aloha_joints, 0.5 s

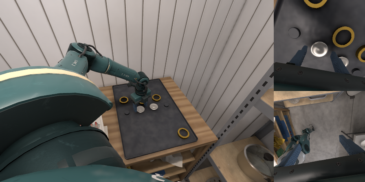R joints 77 140 -43 135 -54 108 -155, 113 -427 437, 0 0 -100, -34 -94 0, 110. L joints 73 64 -109 79 -92 55 103, 434 447 40, 0 0 -100, 100 -6 0, 68. Torso joints 500. Base. Head 50 42. Camera 83 64 635, 48 57 -67, 77 -64 0
[1.265, 1.111, -1.904, 1.375, -1.601, 0.954, 1.805, 0.62, 1.339, 2.443, -0.745, 2.364, -0.939, 1.883, -2.701, 1.00, 0.500, 0.000, 0.000, 0.000, 0.872, 0.731]

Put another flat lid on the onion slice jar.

[1.235, 1.089, -1.904, 1.341, -1.595, 0.925, 1.795, 0.61, 1.338, 2.443, -0.745, 2.364, -0.939, 1.883, -2.701, 1.00, 0.500, 0.000, 0.000, 0.000, 0.870, 0.731]
